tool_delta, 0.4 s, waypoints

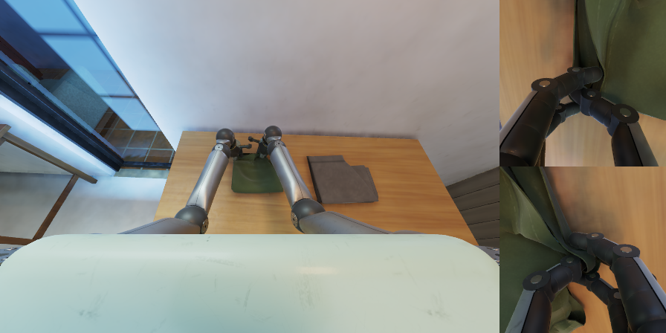R 70 766 527, -12 96 27, 25 -23 94, 2, tips 0 1 142, 23 -5 143, 0 20 147, -23 -10 140. L -69 764 512, 14 95 28, -7 29 -96, 0, tips 0 -5 141, 23 10 142, 0 -17 149, -23 -6 142. Base. Head 0 60. Camera 797, 0 87 50, 100 0 0

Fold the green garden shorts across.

R500509502500500500517t500477502i500523503m500505499r500531506 L497492502500500500517t500529504i500466505m500492497r500481504 B500500500 E500500
